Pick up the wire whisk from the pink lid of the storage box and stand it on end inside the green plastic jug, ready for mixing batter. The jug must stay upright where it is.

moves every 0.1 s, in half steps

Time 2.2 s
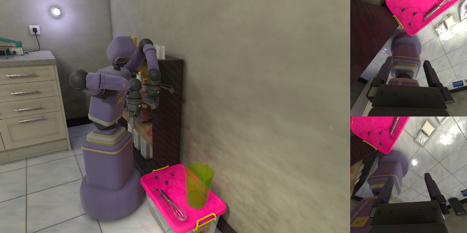C523 R458613494500600500474500403068e404557480 L476616559500600500474500403068e460533600

R497498501 L499498502
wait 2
L497500503
hold
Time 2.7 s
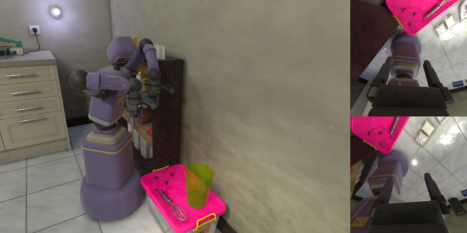C523 R458613494500600500474500403068e404557480 L476616559500600500474500403068e460533600

hold
L510488485503496493500
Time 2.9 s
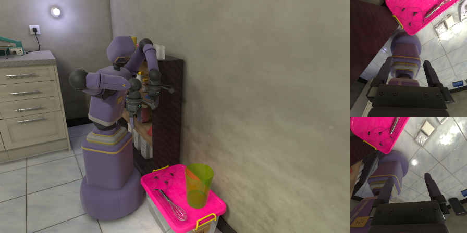C523 R458613494500600500474500403068e404557480 L476616559500600500474500403068e459533600

L521476468507492483500e499508470
L529464453509490478500e505514465
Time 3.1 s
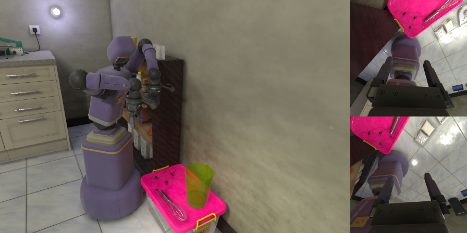C523 R458613494500600500474500403068e404557480 L478613555506600503477504403068e459534597

L537454444509490476500e512522459
L546444438505488476500e516528459
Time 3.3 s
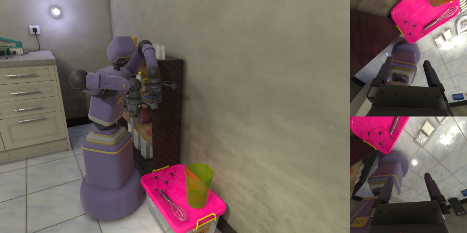C523 R458613494500600500474500403068e404557480 L483608549514599507482510402068e459535593

L550438438501488477500e520534460
L549440446497490481500e521536463
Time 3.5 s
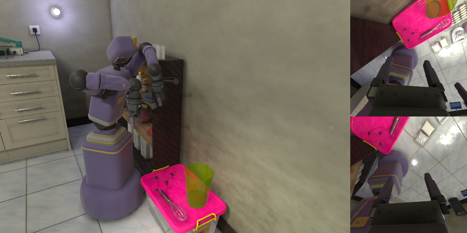C523 R458614494500600500474500403068e404557480 L488602542522597509487512402068e461539589

L545444455494492487500e519536467
L539450466493496491500e517534472
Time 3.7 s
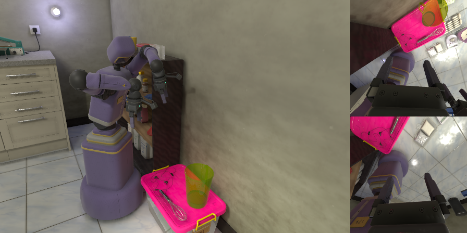C523 R458613494500600500474500403068e404557480 L493595536527596508491511401068e463542586

L530460477494498493500e515530478
L517478489495500496500
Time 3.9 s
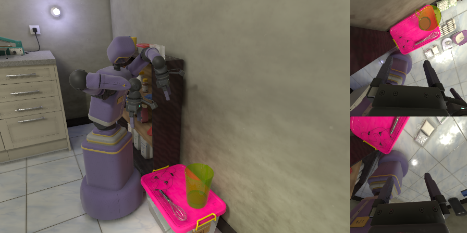C523 R458613494500600500474500403068e404557480 L497591533529596506492509401068e464545584

hold
hold
